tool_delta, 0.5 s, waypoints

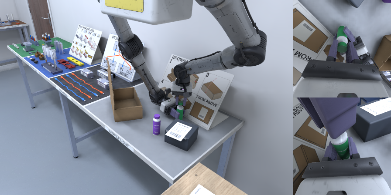R 176 639 953, 64 18 -75, -76 0 -65, 32. L 175 566 954, 0 100 0, -99 0 14, 26. Base. Camera 688, 0 49 87, 100 0 0

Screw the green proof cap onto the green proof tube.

R500500500500500500495 L500500510500501501496 B500500500
